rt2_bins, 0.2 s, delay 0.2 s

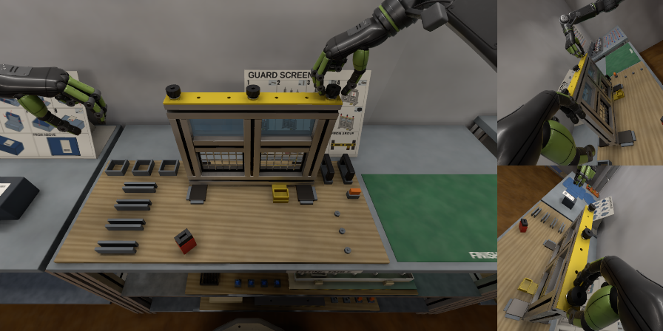R 569 -191 354, 0 0 -100, 18 98 0, 34, tips 15 22 124, 24 71 125, 6 71 126, -10 40 66, -22 39 60. L 466 321 342, 12 -32 -94, -32 88 -34, 43, tips 15 -18 125, 24 -76 125, 6 -75 125, -10 -41 66, -22 -39 60. Base. Head 0 49. Camera 102 0 626, 66 0 -75, 0 -100 0

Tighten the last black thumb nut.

0 128 129 128 128 128 147 223 128 131 128 128 126 128 128 127 127 128 128 127 128 128 128 128 129 128 128 128 128 140 128 128 128 128 128 128 128 128 128 128 128 128 128 128 128 128 128 128 128 128
